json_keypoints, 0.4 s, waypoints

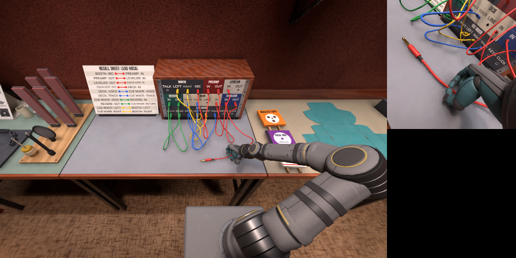R 443 -33 -1, -6 16 -98, 94 34 0, 0, tips 15 30 91, 16 44 92, 5 38 53. Base. Head 0 49. Camera 18 158 710, 66 0 -75, 0 -100 0
{"arm": {"points": [449.8, -52.3, 117.7, 433.4, -36.1, -0.5, 452.2, -29.3, -0.5], "thumb": [15.1, 30.0, 90.9], "index": [15.7, 43.8, 92.4], "middle": [5.4, 37.8, 52.8]}, "base": [0.0, 0.0, 0.000], "head": [-0.001, 0.851]}

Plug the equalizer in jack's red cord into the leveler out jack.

{"arm": {"points": [449.4, -52.8, 116.4, 432.8, -36.7, -1.8, 451.5, -29.8, -1.8], "thumb": [15.3, 36.1, 88.6], "index": [17.0, 37.6, 89.1], "middle": [5.4, 37.8, 52.7]}}
